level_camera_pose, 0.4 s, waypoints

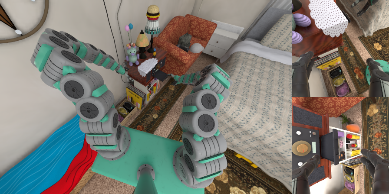R 277 804 738, -39 67 64, 55 72 -42, 102, tips 0 -60 146, 12 58 147, -12 59 147. L -152 663 666, 53 81 26, 41 3 -91, 126, tips 0 75 145, 12 -74 147, -12 -74 147. Camera 902, 0 85 53, 100 0 0
R569701434461567564555572458102t500500500i500500500m500500500 L462666417553581526541503409126t500500500i500500500m500500500

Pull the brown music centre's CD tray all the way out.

R577697426461567563555572458126t500485500i500515500m500515500
